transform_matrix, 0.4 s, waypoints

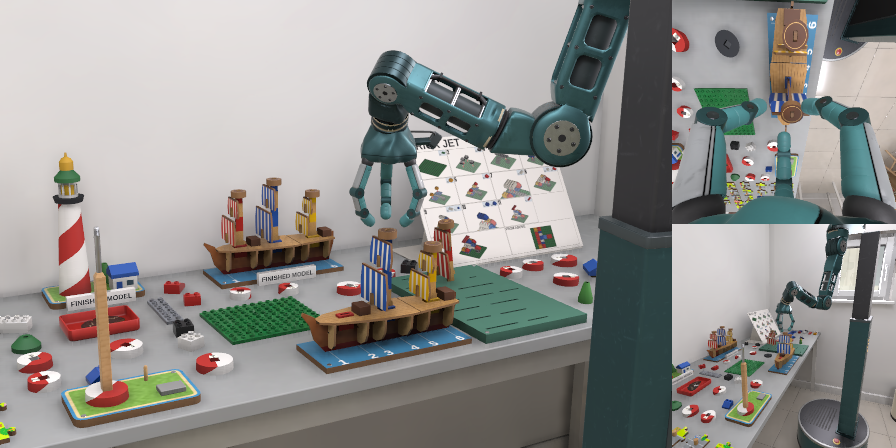R 279 289 985, -1 1 -100, -95 30 2, 48, tips 0 -32 153, 28 16 152, -28 16 152. Base. Camera -1066 794 1342, 92 -29 -25, -29 -96 1
matrix: -0.304 -0.952 -0.013 0.279 -0.953 0.304 0.010 0.289 -0.006 0.016 -1.000 0.985; gripper: 0.048; thumb: 0.000 -0.032 0.153; index: 0.028 0.016 0.152; middle: -0.028 0.016 0.152
base: 0.000 0.000 0.000

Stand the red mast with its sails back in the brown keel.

matrix: -0.304 -0.952 0.014 0.405 -0.953 0.304 -0.001 0.187 -0.003 -0.014 -1.000 0.981; thumb: 0.000 -0.032 0.152; index: 0.028 0.016 0.153; middle: -0.028 0.016 0.153
